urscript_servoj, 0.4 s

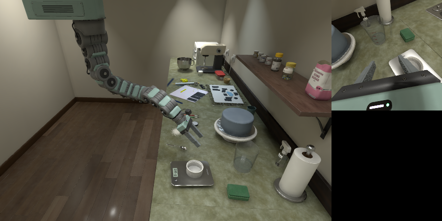R joints 42 3 -27 26 -29 -25 140, 703 -229 1074, 68 -19 -70, -26 -96 1, 74. Torso joints 589. Base. Camera 557 -1044 1727, -4 86 -50, 100 5 0
servoj([0.7417, 0.0610, -0.4685, 0.4610, -0.5023, -0.4298, 2.4469])
rq_move(83)
set_torso([0.589])
set_base([0.000, 0.000, 0.0000])

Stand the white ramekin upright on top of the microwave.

servoj([0.7659, 0.0578, -0.4652, 0.4577, -0.4935, -0.4236, 2.4506])
rq_move(0)
